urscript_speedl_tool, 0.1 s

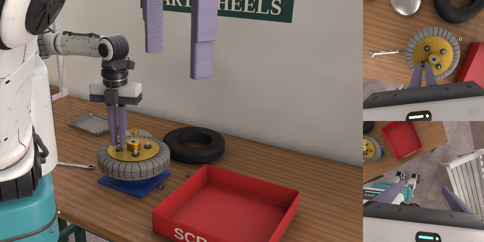R -7 128 522, 0 100 0, 44 0 -90, 128. L -168 493 1023, 0 100 0, 98 0 -19, 12. Base. Camera 620, 0 39 92, 100 -1 0

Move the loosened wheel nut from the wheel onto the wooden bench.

speedl(in_tool([0.000, 0.000, 0.000, 0.00, 0.00, 0.00]), a=5) # right
rq_move(0) # right
speedl(in_tool([0.018, -0.012, -0.062, 0.00, -0.01, 0.24]), a=5) # left
rq_move(255) # left
set_base([0.000, 0.000, 0.00])
